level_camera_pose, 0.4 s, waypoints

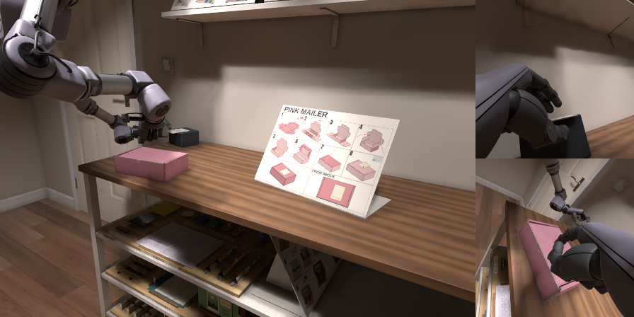R -293 279 1014, -8 98 19, -37 -21 91, 0, tips 33 78 95, 26 110 121, 5 40 64, -11 38 59, -27 36 55. L -347 337 1562, 92 38 -4, -37 86 -34, 29, tips 15 -25 125, 22 -69 125, 5 -69 125, -11 -40 66, -27 -38 59. Base. Camera 1217, 1 29 96, 100 -2 0
R427570503492598519463479591000t500500500i500500500m500500500r500500500l500500500 L413584641592538496463586466029t500500500i500500500m500500500r500500500l500500500 B500500500

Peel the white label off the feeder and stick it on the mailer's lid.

Rt501501500 L416585643592538496463586467029
